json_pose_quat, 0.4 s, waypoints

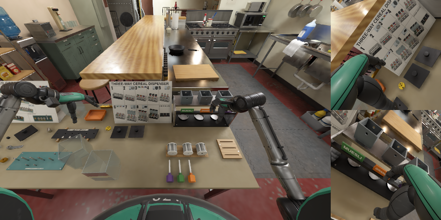R 474 -263 1019, 1 5 -100, 100 0 1, 63, tips 15 8 124, 24 86 125, 6 86 125, -10 40 66, -22 39 60. L 454 385 1066, 1 1 -100, -90 43 0, 96, tips 15 12 123, 21 -106 124, 4 -106 125, -13 -107 122, -28 -104 102. Base. Head 0 45. Camera 87 0 1457, 70 0 -71, 0 -100 0
{"right": {"position": [0.474, -0.263, 1.019], "rotation": [0.014, -0.706, -0.708, -0.019], "gripper": 0.063, "thumb": [0.015, 0.008, 0.124], "index": [0.024, 0.086, 0.125], "middle": [0.006, 0.086, 0.125], "ring": [-0.010, 0.040, 0.066], "little": [-0.022, 0.039, 0.060]}, "left": {"position": [0.454, 0.385, 1.066], "rotation": [0.005, -0.532, 0.847, 0.001], "gripper": 0.096, "thumb": [0.015, 0.012, 0.123], "index": [0.021, -0.106, 0.124], "middle": [0.004, -0.106, 0.125], "ring": [-0.013, -0.107, 0.122], "little": [-0.028, -0.104, 0.102]}, "base": [0.000, 0.000, 0.000], "head": [-0.001, 0.784]}

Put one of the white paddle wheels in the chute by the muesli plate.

{"right": {"position": [0.384, -0.154, 0.923], "rotation": [0.033, -0.707, -0.706, -0.035], "thumb": [0.015, 0.007, 0.124], "little": [-0.021, 0.039, 0.060]}, "left": {"position": [0.454, 0.386, 1.065]}, "head": [-0.002, 0.783]}
